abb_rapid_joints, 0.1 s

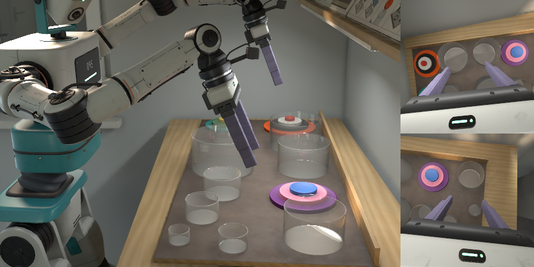R joints 91 50 -69 90 -105 95 -140, 588 -303 212, 39 -2 -92, -5 -100 0, 90. L joints 125 20 -124 59 -63 74 -148, 658 196 270, 35 1 -93, 2 -100 0, 109. Torso joints 383. Base. Camera 597 -1339 603, -11 94 -32, 99 11 -2
T_ROB_R: MoveAbsJ [91.1,49.7,-69.0,90.3,-104.6,94.7,-140.0], vmax, fine, tool0;
T_ROB_R: g_MoveTo 90.0;
T_ROB_L: MoveAbsJ [125.4,19.6,-124.0,59.1,-62.7,73.9,-147.5], vmax, fine, tool0;
T_ROB_L: g_MoveTo 109.0;
Set_torso [383.3];
Set_base [0.0,0.0,0.0];

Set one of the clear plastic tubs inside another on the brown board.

T_ROB_R: MoveAbsJ [89.9,45.1,-70.5,80.6,-108.9,88.9,-144.3], vmax, fine, tool0;
T_ROB_L: MoveAbsJ [120.6,22.9,-122.3,58.8,-69.6,67.8,-148.0], vmax, fine, tool0;
